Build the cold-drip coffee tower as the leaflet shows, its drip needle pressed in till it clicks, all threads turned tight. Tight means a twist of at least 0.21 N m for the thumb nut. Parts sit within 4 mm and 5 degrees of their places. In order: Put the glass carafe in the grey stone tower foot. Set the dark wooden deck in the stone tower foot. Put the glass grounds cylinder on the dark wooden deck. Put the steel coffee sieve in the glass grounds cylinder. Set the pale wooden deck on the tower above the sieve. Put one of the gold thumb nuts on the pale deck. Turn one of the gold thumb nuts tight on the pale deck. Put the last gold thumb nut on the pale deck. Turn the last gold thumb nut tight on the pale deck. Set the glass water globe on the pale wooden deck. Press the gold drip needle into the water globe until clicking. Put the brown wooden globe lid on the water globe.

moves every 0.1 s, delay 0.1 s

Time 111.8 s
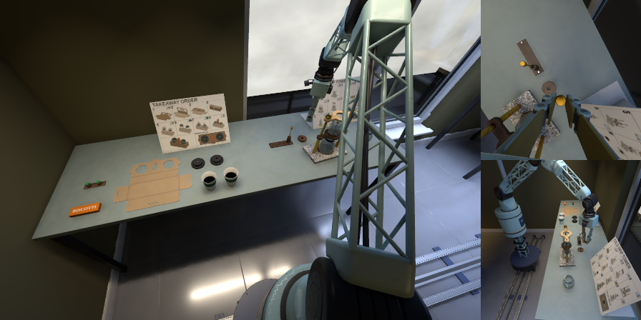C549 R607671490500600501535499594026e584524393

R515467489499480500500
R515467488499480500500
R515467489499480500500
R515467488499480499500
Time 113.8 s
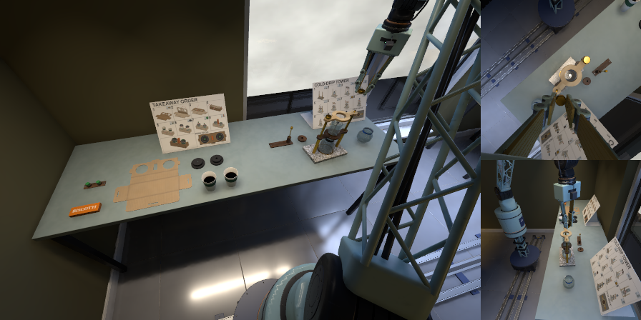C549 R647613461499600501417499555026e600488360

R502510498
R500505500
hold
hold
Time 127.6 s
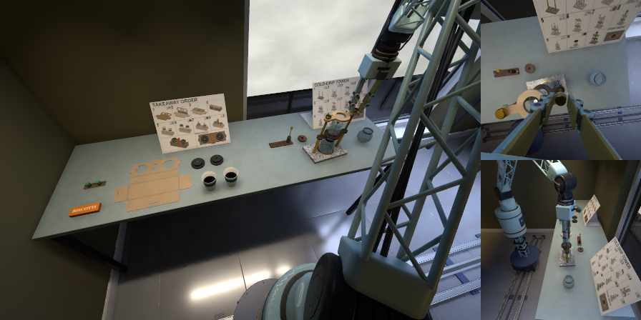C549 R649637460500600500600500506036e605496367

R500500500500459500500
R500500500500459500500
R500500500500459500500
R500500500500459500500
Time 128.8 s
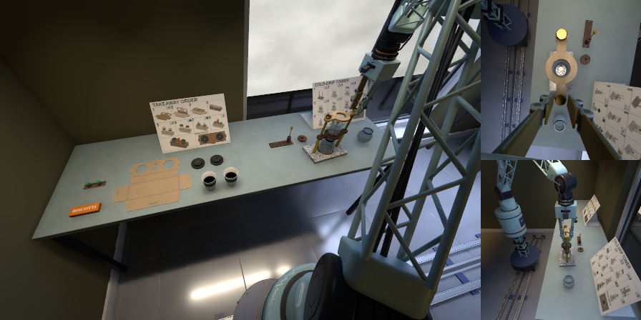C549 R649637460500600500470500595036e604496367

R500500500500459500500
R500500500500459500500
R500500500500459500500
R500500500500459500500
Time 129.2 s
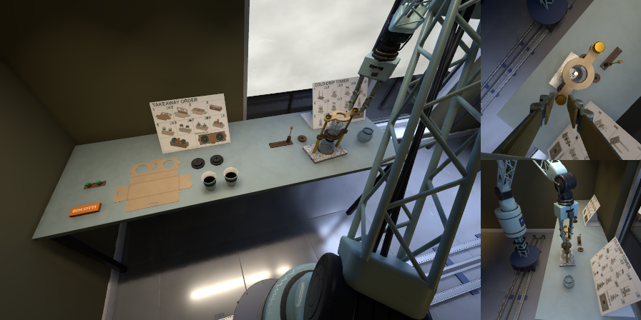C549 R649637460500600500421500561036e604496366

R500500500500459500500
R500500500500459500500
R500500500500459500500
R500500500500459500500
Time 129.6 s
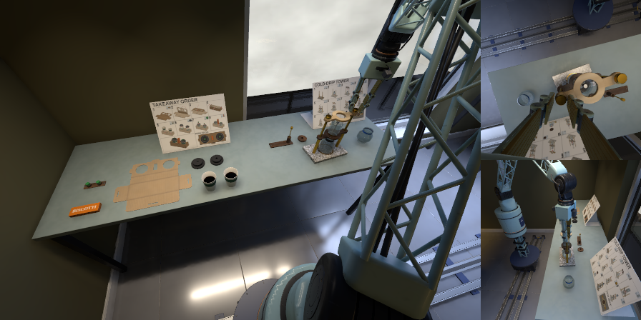C549 R649637460500600500400500506036e605496366

R500500500500459500500
R500500500500459500500
R500500500500459500500
R500500500500459500500
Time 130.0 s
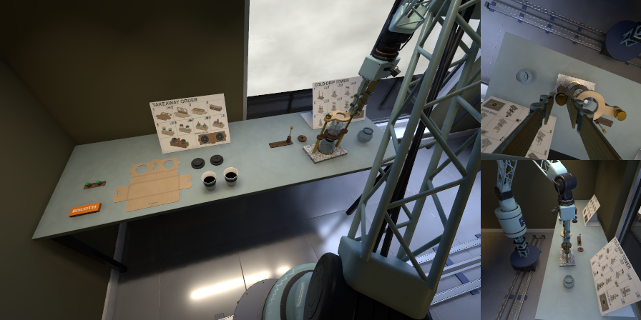C549 R649637460500600500415500448036e605496366

R500500500500459500500
R500500500500459500500
R500500500500459500500
R500500500500459500500
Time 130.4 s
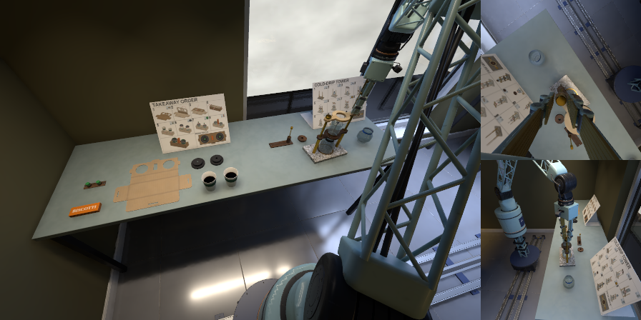C549 R649637460500600500460500409036e605496367

R500500500500459500500
R500499500500459500500
R500500500500459500500
R500500500500459500500
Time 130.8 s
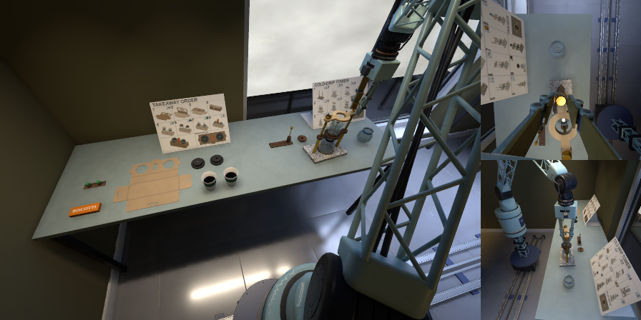C549 R649637460500600500519500402036e605497367

R500500500501460500500
R500500500501460500500
R500500500500462500500
R500500500500475500500
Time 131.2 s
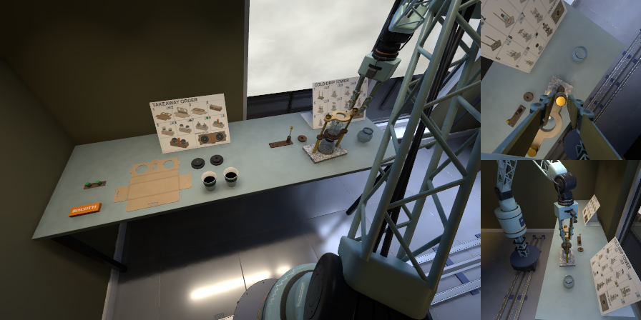C549 R649637460500600500571500429036e605496366

hold
hold
R500500500500501500464
hold
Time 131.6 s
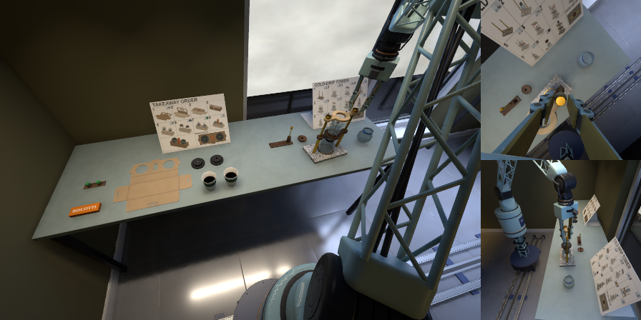C549 R649637460500600500580500441036e605496366

hold
hold
hold
hold
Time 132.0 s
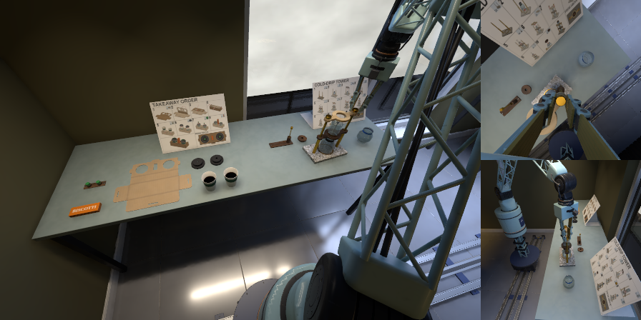C549 R649637460500600500580500440026e605496366

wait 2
R500500500500516500500
R500500500500533500500
R500500500500541500500
R500500500500541500500
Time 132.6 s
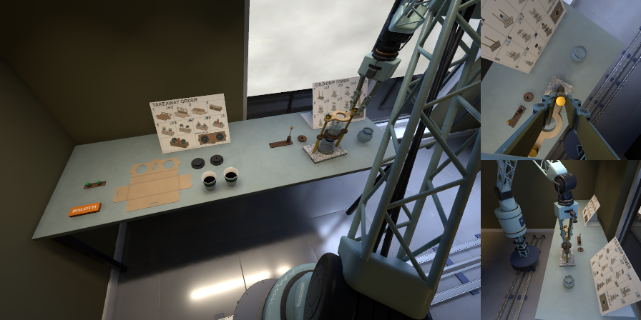C549 R649637460500600500558500419026e605496366

R500500500500541500500
R500500500500542500500
R500500501500542500500
R500500501500541500500
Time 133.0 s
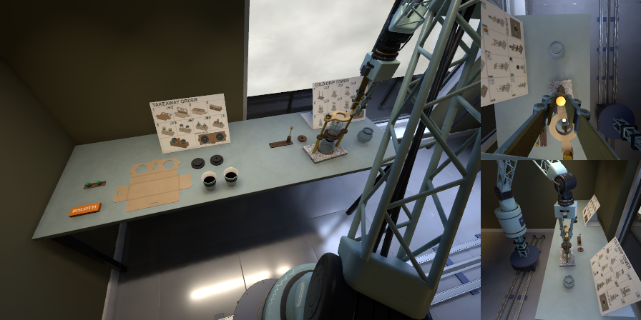C549 R649637460500600500501500400026e604496366

R500500501500541500500
R500500501500541500500
R500500501500541500500
R500500501500541500500
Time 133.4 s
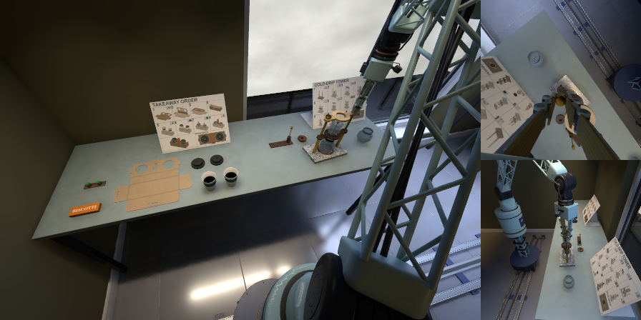C549 R649637460500600500444500417026e604496367

R500500501500541500500
R500500501500541500500
R500500501500541500500
R500500501500541500500
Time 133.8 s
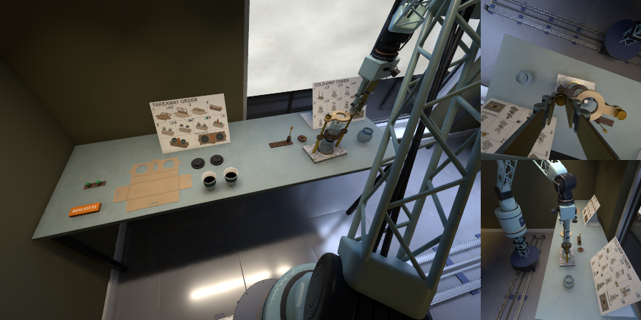C549 R649637460500600500407500463026e604496367

R500500502500541500500
R500500502500541500500
R500500502500541500500
R501500501501541500500
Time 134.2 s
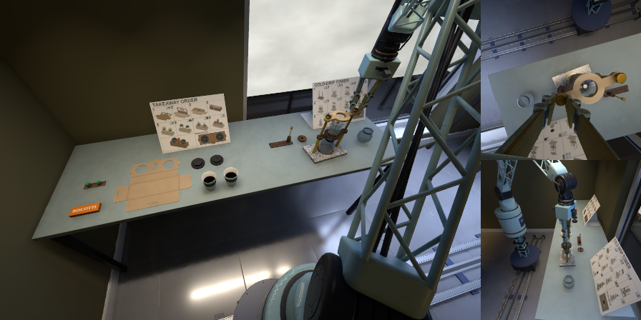C549 R649637460500600499403500522026e604497367

R501500501501541500500
R501500501500541500500
R501500502500541500500
R501500501500541500500
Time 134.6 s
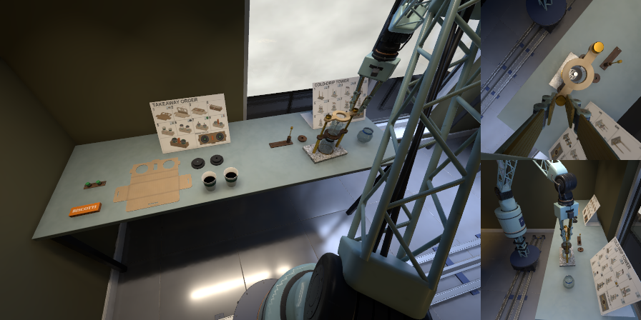C549 R649637460500600499432500574026e605497367

R501500501501542499500
R501500501500542499500
R501500501500541499500
R501500501500541500500
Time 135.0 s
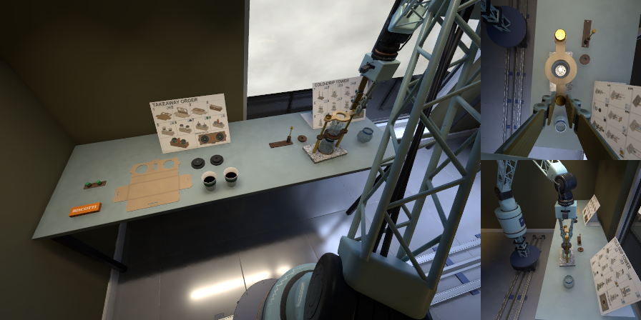C549 R649637460500600500487500599026e605496367

R501500501500541500500
R501500501500541500500
R501500500500541500500
R501500500500541500500
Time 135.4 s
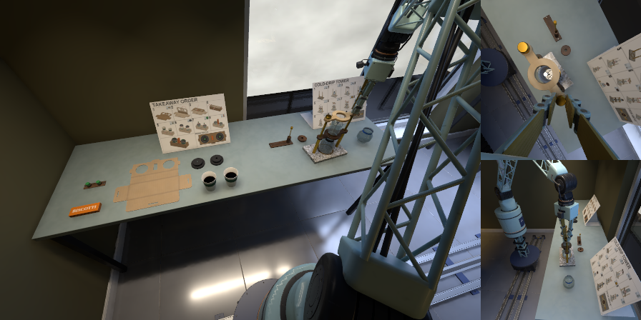C549 R649637460500600500545500589026e605497367

R501500500500541499500
R501500500500541499500
R501500500500541500500
R501500500500541500500
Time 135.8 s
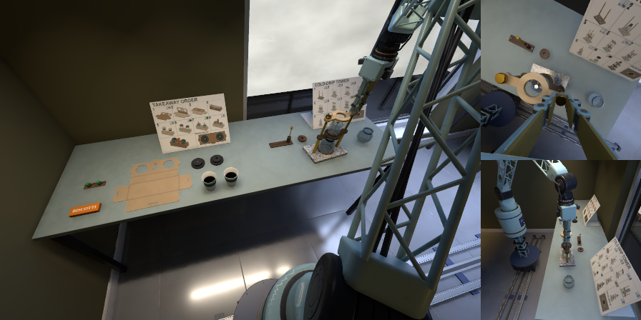C549 R649637460500600500588500548026e605497367

R501500500500541500500
R501500500500541500500
R500500500500539499510
R500500500500524500500
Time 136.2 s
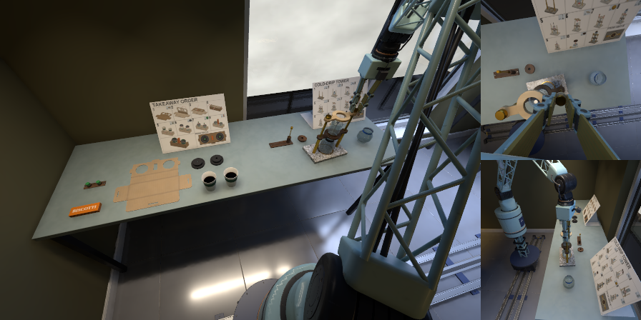C549 R649637460500600500599500489026e605497367

R500500500500509500500
hold
R500500500500497500500
R500500500500483500500
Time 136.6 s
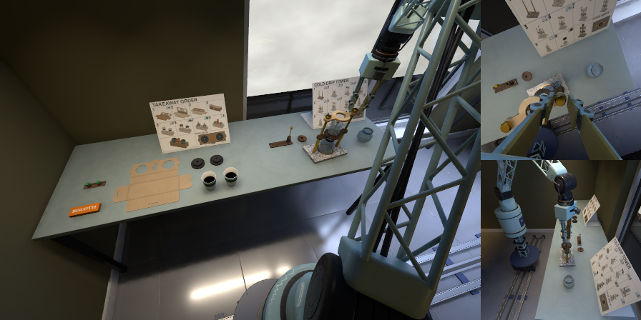C549 R649637460500600500597500475036e605497367

R500500500500467500500
R499500500500459500500
R500500500500458500500
R500500500500459500500
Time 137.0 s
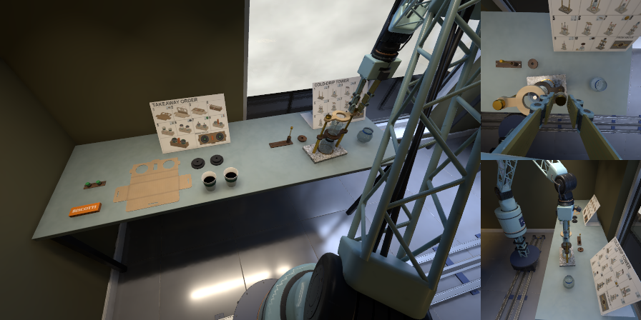C549 R649637460500600500598500521036e605497367

R500500500500459500500
R500500500500459500500
R500500500500459500500
R500500500500459500500
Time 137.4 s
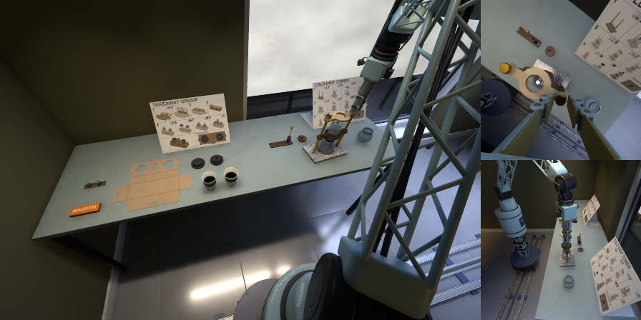C549 R649637460500600500568500573036e605497367

R500500500500459500500
R500500500500459500500
R500500500500459500500
R500500500500459500500
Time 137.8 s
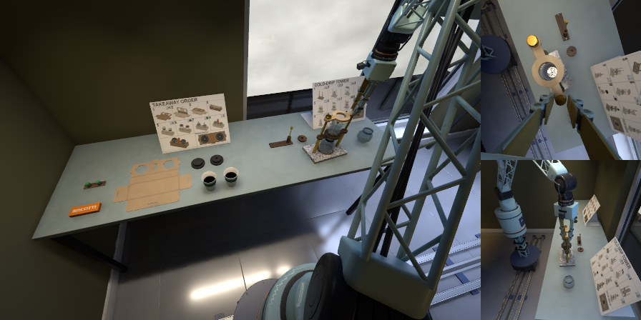C549 R649637460500600500515500599036e604496367

R500500500500459500500
R500500500500459500500
R500500500500459500500
R500500500500459500500
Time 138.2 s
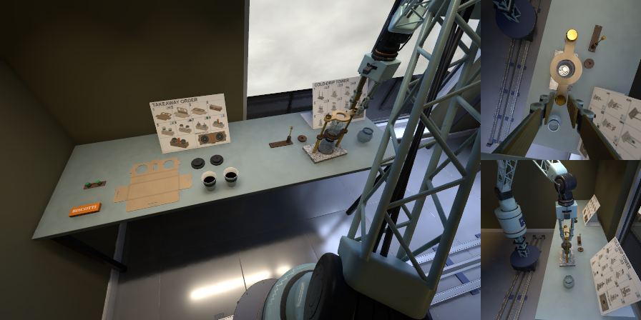C549 R649637460500600500456500590036e604496367

R500500500500459500500
R500500500500459500500
R500500500500459500500
R500500500500459500500
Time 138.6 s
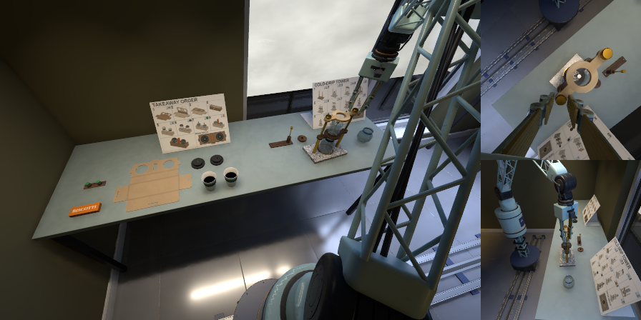C549 R649637460500600500413500549036e605496367

R500500500500459500500
R500500500500459500500
R500500500500459500500
R500500500500460500500
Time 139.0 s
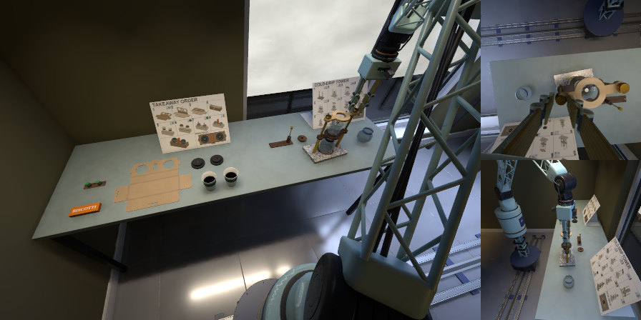C549 R649637460500600500400500490036e605496366

R500500500500459500500
R500500500500459500500
R500500500500459500500
R500500500500459500500
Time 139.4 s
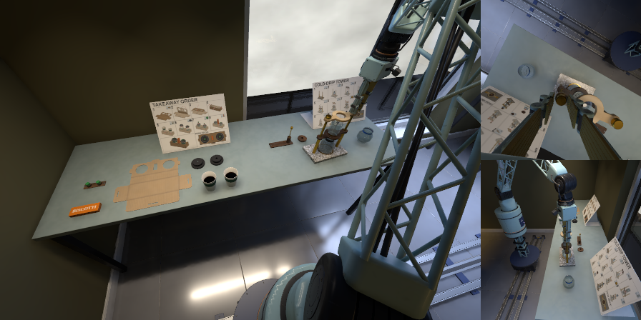C549 R649637460500600500423500436036e605497367

R500500500500459500500
R500500500500459500500
R500500500500459500500
R500500500500459500500
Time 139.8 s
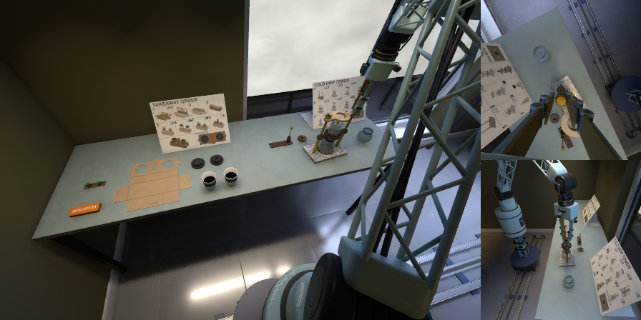C549 R649637460500600500474500404036e605497367

R500500500500459500500
R500500500500459500500
R500500500500459500500
R500500500500459500500
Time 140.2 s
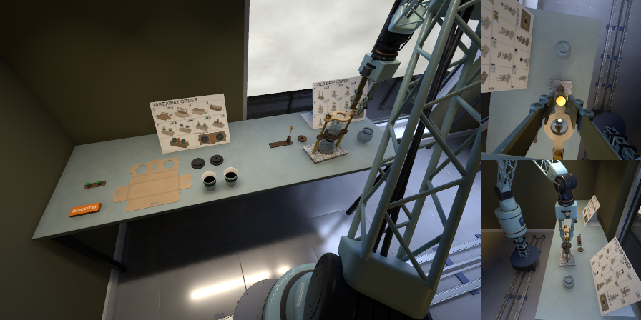C549 R649637460500600500533500406036e605497367

R500500500500459500500
R500500500501462500500
R500500501500476500500
R500499500500491500500
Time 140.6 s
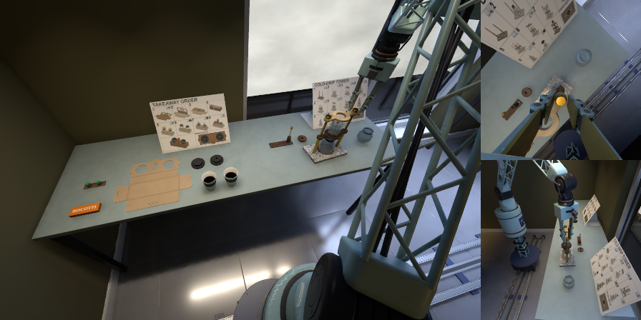C549 R649637460500600500578500438036e605497367

R500500500
R500500499500500500464
R500500500
hold
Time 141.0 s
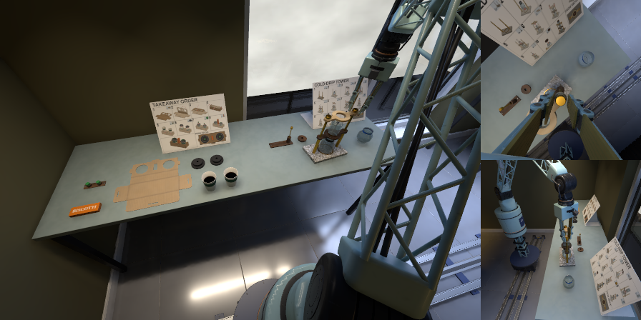C549 R649637460500600500581500441036e604496367

hold
hold
hold
hold
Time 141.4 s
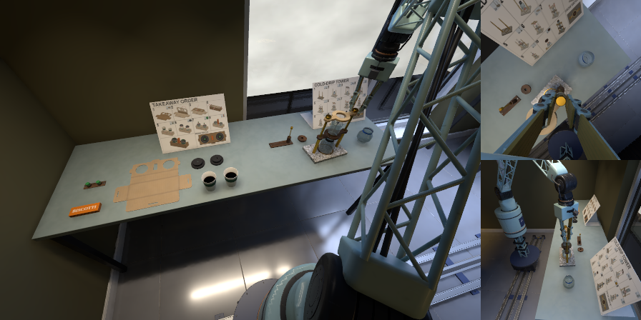C549 R649637460500600500581500441027e604497367

hold
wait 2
R500500500500517500500
R500500500500534500500
R500500500500541500500
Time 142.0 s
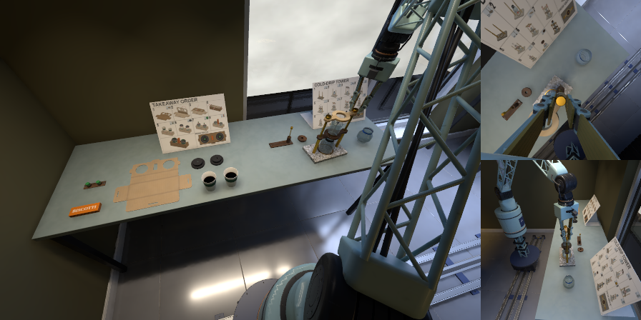C549 R649637460500600500570500428026e605497367

R500500500500541500500
R500500500500541500500
R500500500500541500500
R500500501500541500500
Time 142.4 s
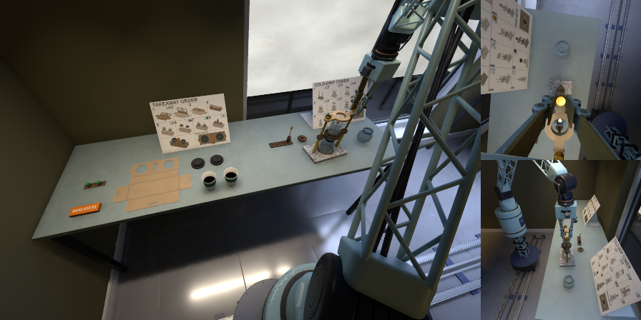C549 R649637460500600500517500401026e605497367

R500500501500541500500
R500500501500541500500
R500500501500541500500
R500500501500542500500
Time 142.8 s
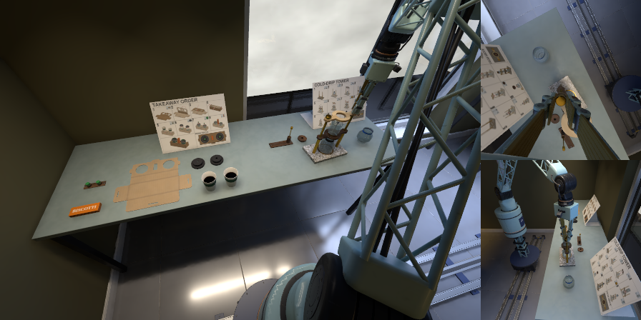C549 R649637460500600500458500409026e605497367

R500500501500542500500
R500500501500541500500
R500500501500541500500
R500500501500541500500
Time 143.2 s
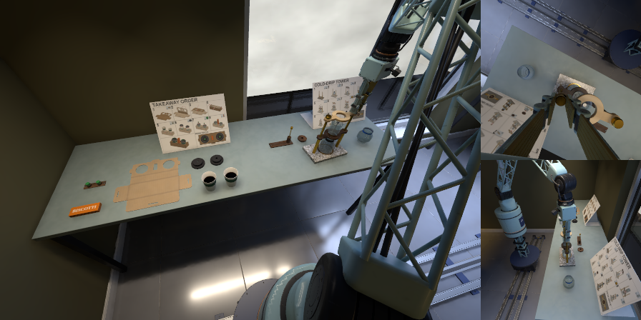C549 R649637460500600500414500450026e605496367

R500500501500541500500
R500500501500541500500
R500500501500541500500
R500500501500541500500
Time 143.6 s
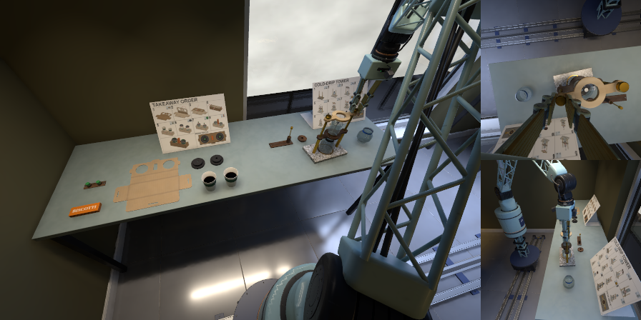C549 R649637460500600500400500508026e605496367

R501500501500541500500
R501500501500541500500
R501500501500541500500
R501500501500541500500
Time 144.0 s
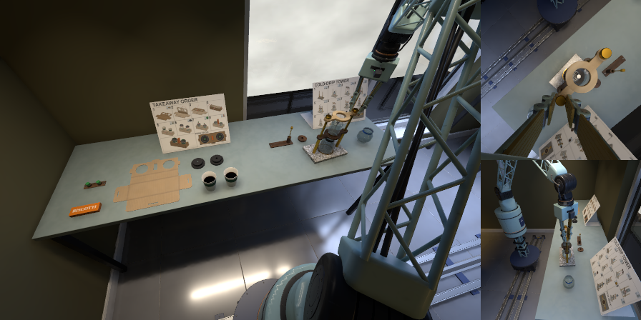C549 R649637460500600500422500563026e605496367

R501500501500541500500
R501500501500541500500
R501500501500541500500
R501500501500541500500
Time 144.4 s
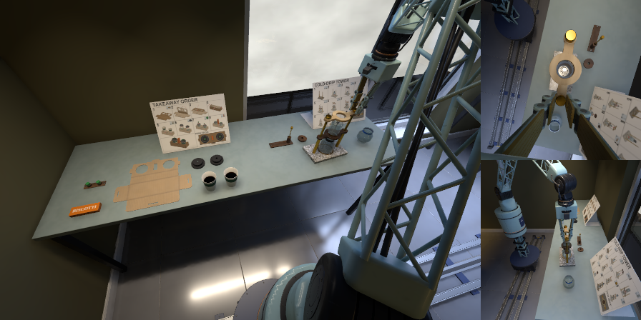C549 R649637460500600500472500596026e605497367

R501500501500541499500
R501500501500541499500
R501500501500541500500
R501500501500541500500
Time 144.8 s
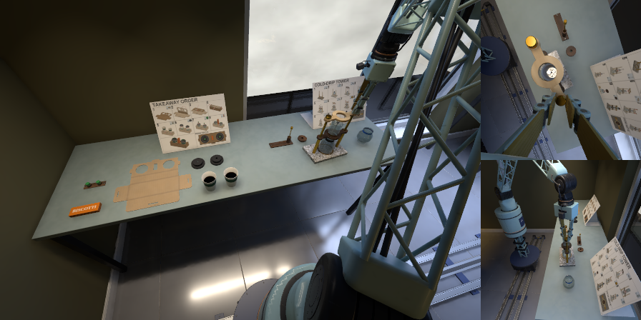C549 R649637460500600500531500595026e605496367

R501500500500541500500
R501500500500541500500
R501500500500541500500
R501500500500541500500
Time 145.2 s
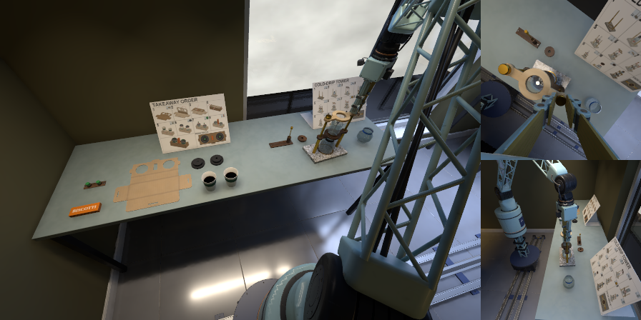C549 R649638460500600500580500560026e605497367

R501500500500541500500
R501500500500542500500
R501500500500542500500
R500500500500538500510
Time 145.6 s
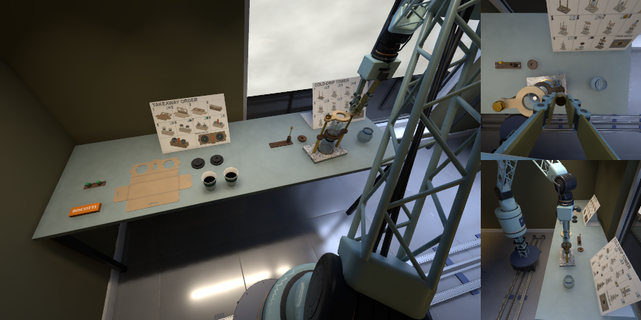C549 R649638460500600500600500504026e605497367

R500500500500524500500
hold
hold
R500500500500497500500
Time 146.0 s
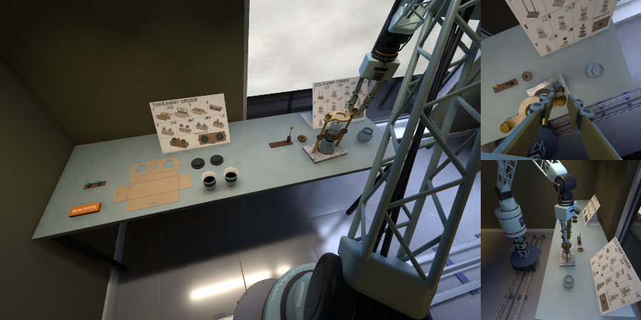C549 R649638460500600500597500475036e605497367

R500500500500483500500
R500500500500468500500
R500500500500460500500
R500500500500458500500
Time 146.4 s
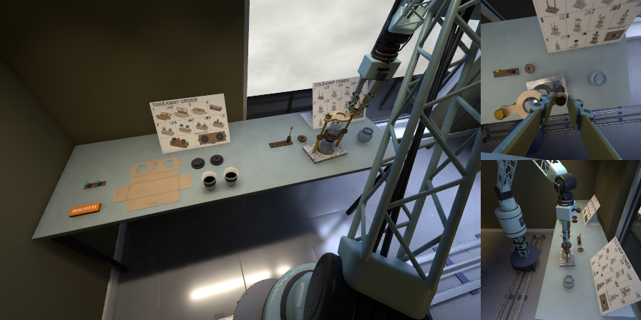C549 R649638460500600500600500505036e605497367

R500500500500458500500
R500500500500459500500
R500500500500459500500
R500500500500459500500
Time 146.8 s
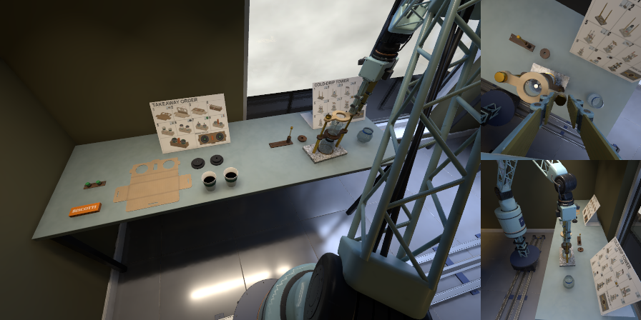C549 R649638460500600500579500562036e605497367

R500500500500459500500
R500500500500459500500
R500500500500459500500
R500500500500459500500
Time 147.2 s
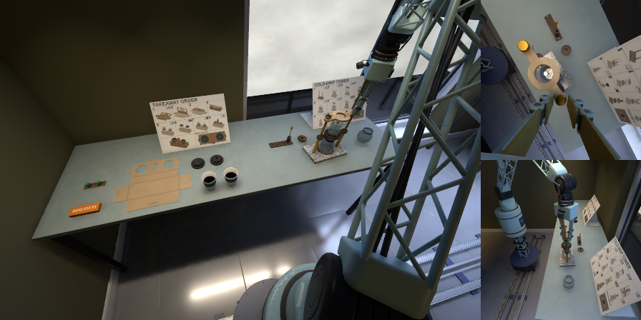C549 R649638460500600500530500596036e605497367

R500500500500459500500
R500500500500459500500
R500500500500459500500
R500500500500459500500
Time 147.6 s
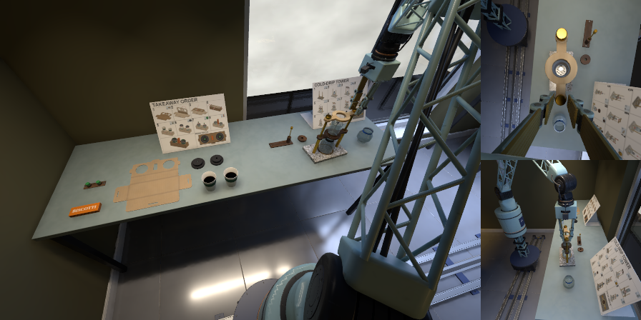C549 R649638460500600500470500595036e605497367

R500500500500459500500
R500500500500459500500
R500500500500459500500
R500500500500459500500
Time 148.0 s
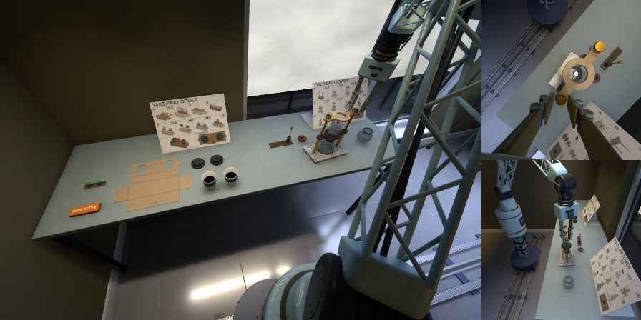C549 R649638460500600500421500561036e605497367

R500500500500459500500
R500500500500459500500
R500500500500459500500
R500500500500459500500
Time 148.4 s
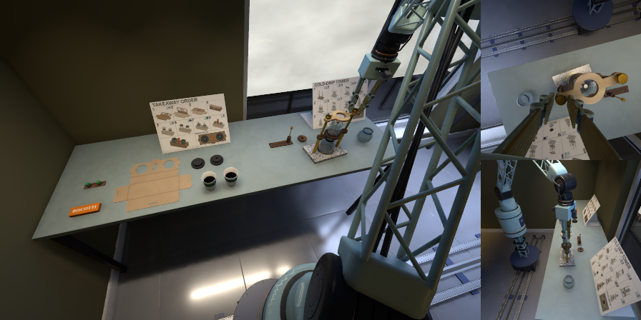C549 R649638460500600500400500506036e605497367

R500500500500459500500
R500500500500459500500
R500500500500459500500
R500500500500459500500
